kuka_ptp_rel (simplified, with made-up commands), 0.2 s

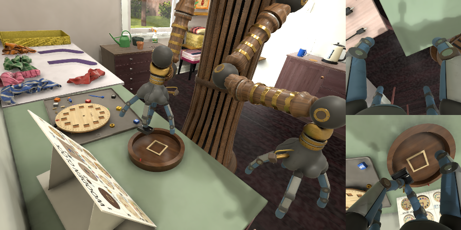R joints 15 14 -38 112 1 -112 7, 624 -109 111, 22 -5 -97, 94 28 20, 3, tips 0 -10 178, 116 0 177, 0 13 179, -116 0 177. L joints -30 45 78 98 -45 -104 33, 629 439 106, 0 0 -100, 0 -100 0, 195, tips 0 110 179, 110 0 179, 0 -110 179, -110 0 179. Torso joints 431. Base. Camera 1187 284 603, -76 -37 -54, -50 86 10

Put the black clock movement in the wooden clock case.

R: PTP_REL {A1 -0.09, A2 0.15, A3 0.04, A4 0.15, A5 0.08, A6 -0.28, A7 0.08}
R: GRIP(0.0)
